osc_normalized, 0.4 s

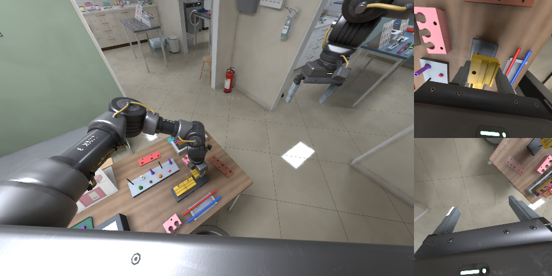R 561 -337 1315, 0 0 -100, 0 100 0, 110. L 449 62 928, 0 1 -100, -79 -61 0, 53. Base. Camera 126 3 1619, 62 3 -78, 4 -100 0

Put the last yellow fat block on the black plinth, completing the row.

[0.000, 0.000, 0.000, 0.000, 0.000, 0.000, -1.00, -0.001, -0.002, -0.162, 0.000, 0.000, 0.000, 0.21, 0.000, 0.000, 0.000]
